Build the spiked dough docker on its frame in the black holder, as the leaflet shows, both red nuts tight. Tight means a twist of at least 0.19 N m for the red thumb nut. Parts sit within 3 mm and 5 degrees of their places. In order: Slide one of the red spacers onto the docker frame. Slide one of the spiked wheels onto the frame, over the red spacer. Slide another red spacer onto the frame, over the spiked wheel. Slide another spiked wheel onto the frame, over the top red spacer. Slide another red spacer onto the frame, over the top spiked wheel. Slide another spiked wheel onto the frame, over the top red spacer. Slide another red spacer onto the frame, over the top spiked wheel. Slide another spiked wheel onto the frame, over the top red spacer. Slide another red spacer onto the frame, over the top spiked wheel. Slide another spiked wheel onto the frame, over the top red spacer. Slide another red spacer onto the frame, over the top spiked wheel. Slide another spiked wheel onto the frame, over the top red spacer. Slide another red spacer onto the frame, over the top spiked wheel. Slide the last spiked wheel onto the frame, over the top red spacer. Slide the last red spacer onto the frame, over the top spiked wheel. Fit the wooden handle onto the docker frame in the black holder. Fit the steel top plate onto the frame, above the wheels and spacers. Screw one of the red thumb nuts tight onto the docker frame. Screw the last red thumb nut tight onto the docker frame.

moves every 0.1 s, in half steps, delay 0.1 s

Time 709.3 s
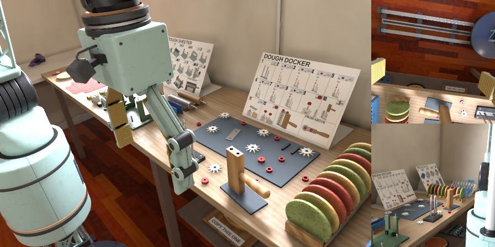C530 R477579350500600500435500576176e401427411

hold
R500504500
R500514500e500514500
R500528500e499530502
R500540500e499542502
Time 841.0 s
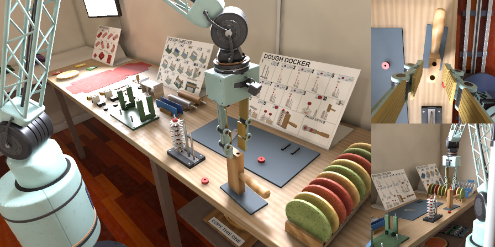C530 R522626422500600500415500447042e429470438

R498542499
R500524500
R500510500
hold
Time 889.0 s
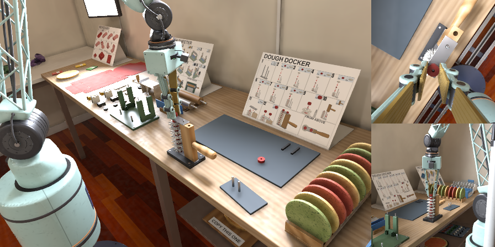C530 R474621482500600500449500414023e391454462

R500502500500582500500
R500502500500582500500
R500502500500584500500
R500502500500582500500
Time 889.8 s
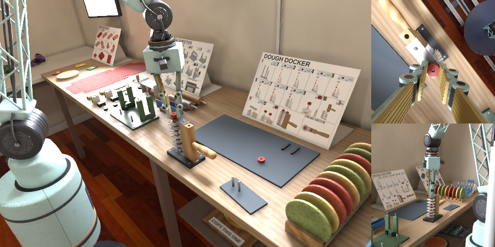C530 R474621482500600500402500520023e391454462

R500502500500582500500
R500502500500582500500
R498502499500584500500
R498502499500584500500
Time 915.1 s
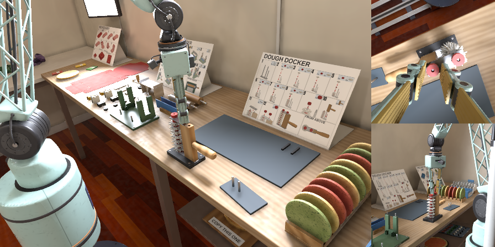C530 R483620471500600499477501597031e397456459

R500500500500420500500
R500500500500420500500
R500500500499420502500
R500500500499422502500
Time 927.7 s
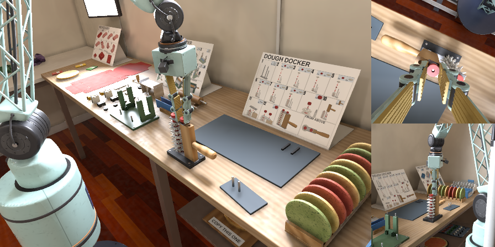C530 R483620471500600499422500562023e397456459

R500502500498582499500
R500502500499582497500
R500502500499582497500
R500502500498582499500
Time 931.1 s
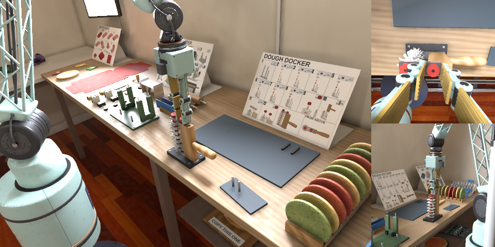C530 R483621471500600499561499421031e397456459

R499500502500418500500
R500500500499418502500
R500500500499418502500
R500500500500420500500
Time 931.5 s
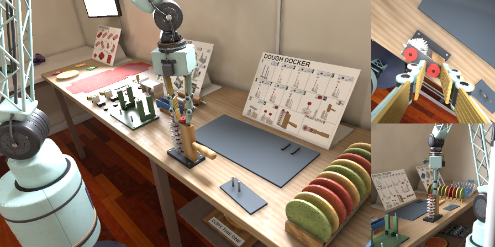C530 R483621471500600499596500471031e397456459

R500500500500418500500
R500500500500418500500
R500500500499418502500
R500500500501420503500
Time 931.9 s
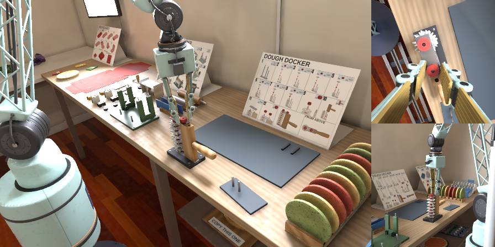C530 R483621471500600499595500531031e397456459

R502502501502420501500
R501502498500420500500
R498498499500418500500
R500500500500418500500
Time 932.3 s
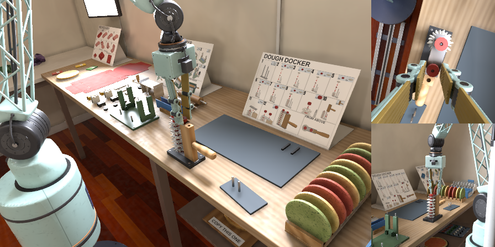C530 R483621471500600499560501580031e398456459

R500500500500420500500
R500500500499420502500
R500500500499418502500
R500500500500418500500
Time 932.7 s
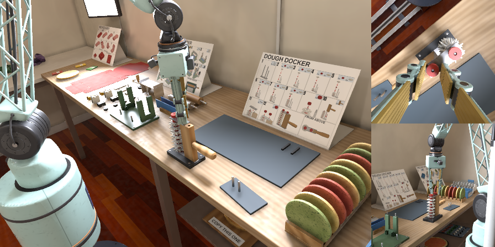C530 R483621471500600499504501600031e397456459

R500500500500420500500
R500500500500420500500
R500500500501418503500
R500500500501418503500
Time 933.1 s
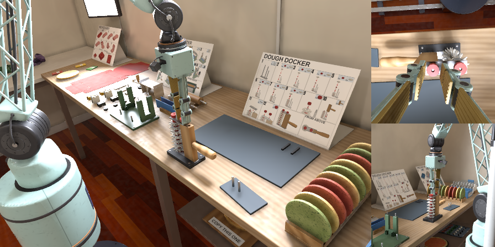C530 R483621471500600499445501584031e397456459

R500500500500420500500
R500500500500418500500
R500500500500418500500
R502500501500420500500
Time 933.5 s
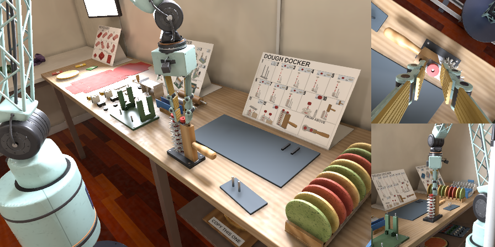C530 R483621471500600499407500536031e397456459

R498500499500420500500
R498500499500420500500
R500500500500418500500
R500500500500418500500
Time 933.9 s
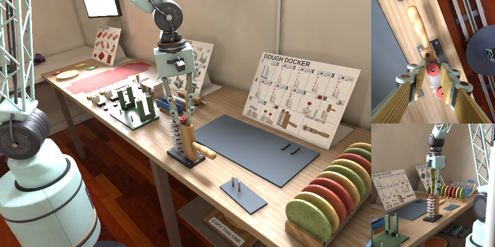C530 R483621471500600499403500477031e397456459

R500500500499418502500
R500500500499418502500
R500500500502420501500
R500500500502426501482
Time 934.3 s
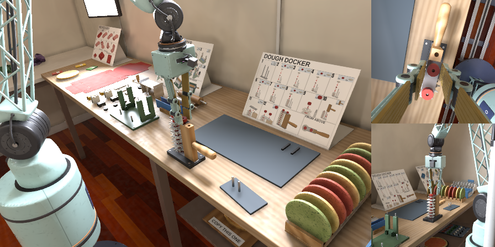C530 R483621471500600499434499424031e397456459

R503500499500454500500
R500500500500484500500
R500500500500498500500
hold
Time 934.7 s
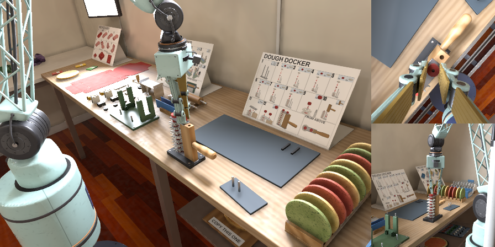C530 R483621471500600499465499406023e397456459

hold
R500500500500518500500
R500502500500536500500
R500502500500556500500
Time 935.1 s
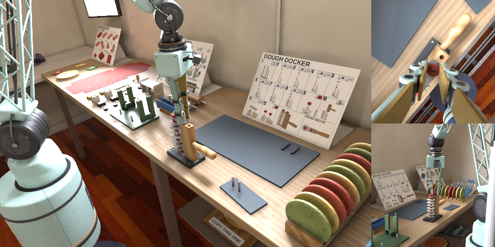C530 R483621471500600499461499408023e398456459

R500502500498574499500
R500502500498582499500
R500502500500584500500
R500502500500584500500
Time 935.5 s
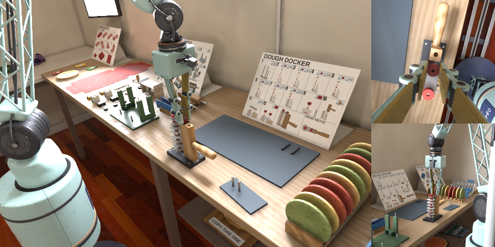C530 R483621471500600499421499438023e397456459

R500502500500582500500
R500502500500582500500
R500502500498582499500
R500500500498582499500
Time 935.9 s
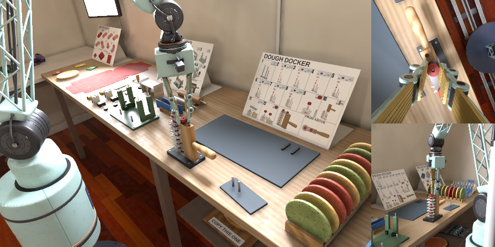C530 R483621471500600499400500497023e398456459

R500500500498584499500
R500500500501584498500
R500500500499582497500
R500500500499582497500
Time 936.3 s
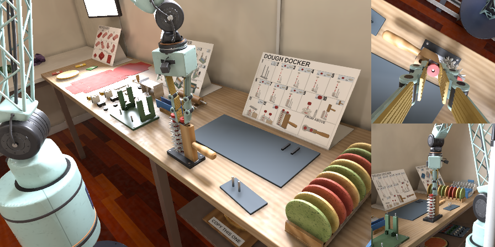C530 R483621471499600499417500556023e398456459

R500500500498582499500
R500500500498582499500
R500500500498582499500
R500500500498582499500
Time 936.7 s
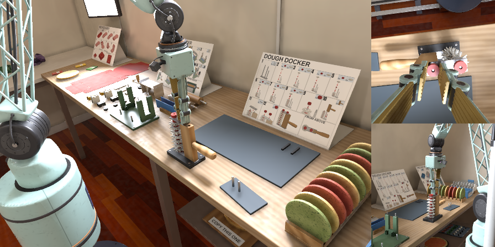C530 R483621471500600499465500594023e398456459

R500500500498584499500
R499500502498582499500
R499500502498582499500
R500500500498582499500
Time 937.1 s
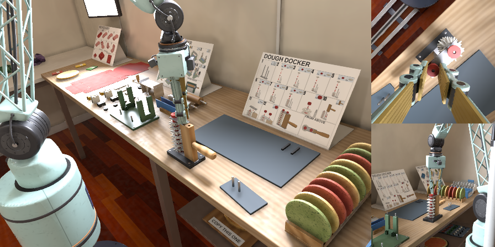C530 R483621471500600499526501597023e398456459

R500500500500584500500
R500500500500584500500
R499500502501582498500
R499500502499582497500
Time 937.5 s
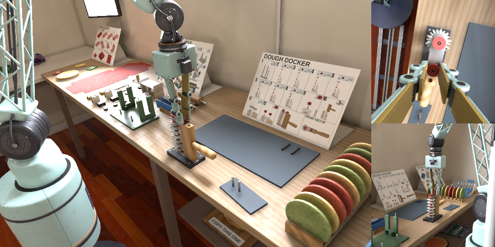C530 R483621471499600499578501563023e398456459

R500500500500582500500
R500500500500582500500
R500500500501584498500
R499500502499584497500
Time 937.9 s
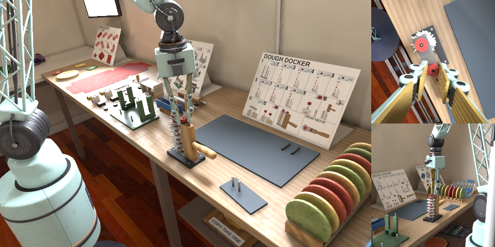C530 R483621471499600499600501506023e398456459

R500500500498582499500
R500500500498582499500
R500500500499582497500
R500500500499582497500
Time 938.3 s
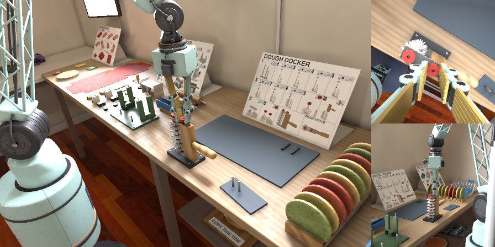C530 R483621471499600499585500447023e398456459

R500500500498580499500
R500500500498558499500
R500500500498534499510
R500500500498516499508
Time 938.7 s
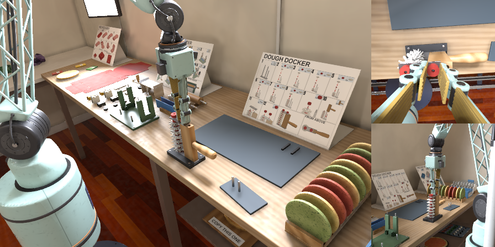C530 R483621471499600500544500410023e398456459

hold
hold
hold
hold
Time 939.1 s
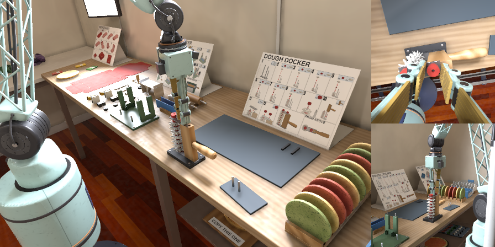C530 R483621471500600499538499407031e398456459

R500500500500466500500
R500500500500434500500
R500500500500422500500
R500500500502420501500
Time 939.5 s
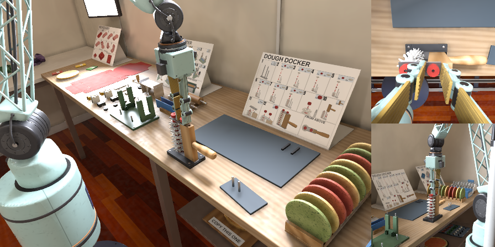C530 R483621471500600499559499419031e397456459

R500500500501420503500
R500500500499422502500
R500500500500422500500
R500500500500422500500
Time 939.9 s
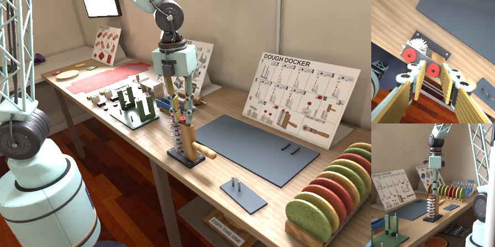C530 R483621471500600499594500466031e398456459

R500500500500422500500
R500500500500422500500
R498500499502422501500
R500500500501422503500
